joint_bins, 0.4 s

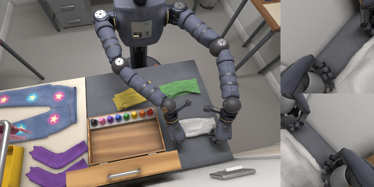R joints 88 -10 -88 32 63 -50 35, 754 100 23, 13 4 -99, 95 28 14, 0, tips 18 39 122, 23 57 124, 3 46 124, -10 43 56, -22 42 51. L joints 93 30 -99 42 98 -51 -2, 767 288 17, -2 1 -100, -97 23 2, 10, tips 15 -33 124, 24 -57 126, 7 -58 126, -10 -40 66, -22 -39 59. Torso joints 517. Base. Camera 855 -103 863, -41 5 -91, 14 99 -1

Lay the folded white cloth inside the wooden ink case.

128 128 128 127 128 128 127 0 128 128 128 128 128 128 128 128 128 128 128 128 128 128 128 129 134 127 138 125 133 134 0 128 122 128 128 134 127 128 133 128 128 128 128 128 128 128 128 128 128 128
